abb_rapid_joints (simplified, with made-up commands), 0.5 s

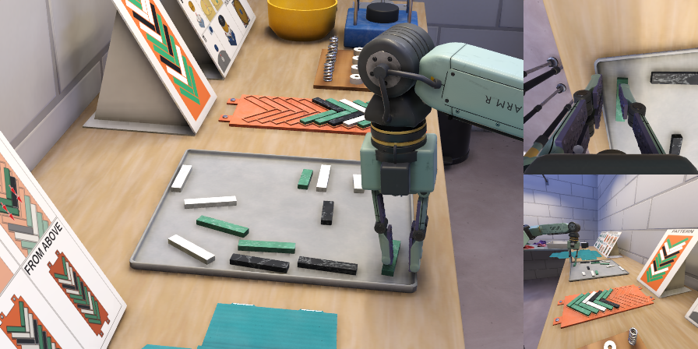R joints -99 106 73 119 66 102 73, 518 238 38, -10 1 -99, 99 -11 -11, 21. Torso joints 543. Base. Camera 563 1111 586, 13 -88 -46, -99 -15 1
MoveAbsJ [-99.5,106.0,73.5,119.0,66.1,101.8,73.2], v10, fine, tool0;
g_MoveTo 21.4;
Set_torso [543.5];
Set_base [0.0,0.0,0.0];

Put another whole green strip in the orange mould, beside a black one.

MoveAbsJ [-101.1,104.2,71.5,119.7,68.5,98.6,74.0], v30, fine, tool0;
